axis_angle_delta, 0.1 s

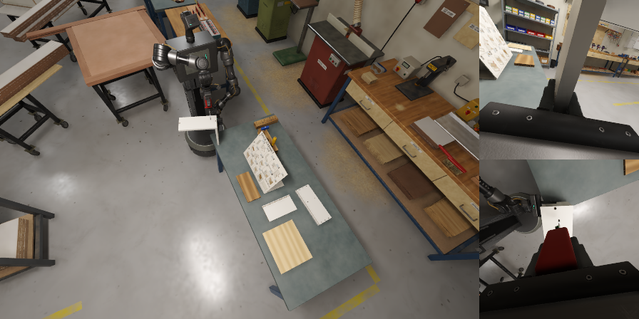R 529 -84 500, -1 0 -100, 98 -21 -1, 42. L 521 -38 125, 92 -38 0, -38 -92 -1, 16. Base. Camera 1546 -411 1575, -41 25 -88, 47 88 4

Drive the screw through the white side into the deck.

right position: 0.0 3.8 -0.4; rotation: 0.18 -0.14 0.97 3.1; gripper: 3.2
left position: -0.1 0.0 0.2; rotation: -0.99 0.11 0.01 1.1; gripper: 0.0
